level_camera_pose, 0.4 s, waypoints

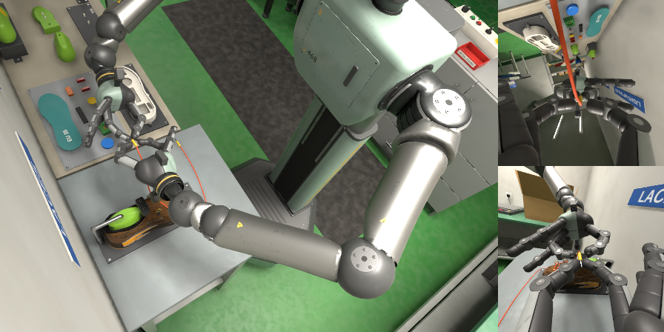R -139 741 464, 44 11 -89, -84 -29 -46, 0, tips 0 -9 145, 23 93 137, 0 8 147, -23 93 137. L -128 739 445, -59 22 77, -79 -31 -52, 14, tips 0 17 128, 23 -103 129, 0 -15 130, -23 -102 130. Base. Camera 1779, 18 86 48, 98 -20 0
R465685366544511411416471454000t500500500i500500500m500500500r500500500 L468685361441522577421469448014t500500500i500500500m500500500r500500500 B500500500

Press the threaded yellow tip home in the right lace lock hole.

Rt500503499m500497499 L468686361438522576422468446006t500495500m500505500
